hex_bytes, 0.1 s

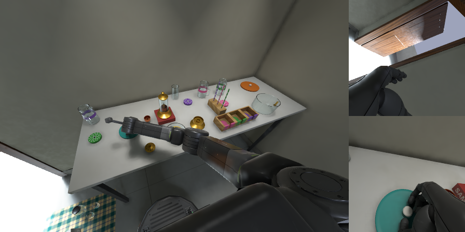R -282 604 443, -36 93 1, 3 0 100, 20, tips 17 23 107, 17 71 108, 6 44 74, -10 40 66, -22 39 59. L -583 168 -57, -11 -18 98, 97 -24 6, 96, tips 15 12 123, 21 -106 124, 4 -106 125, -13 -107 122, -28 -104 102. Base. Head -20 46. Camera 614, 1 73 68, 100 -1 0

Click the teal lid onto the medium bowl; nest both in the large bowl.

800800800800800800CC3800800800800800800800800800800800800800800800800800800800800800000800800800800800800800800800800800800800800800800800800800800
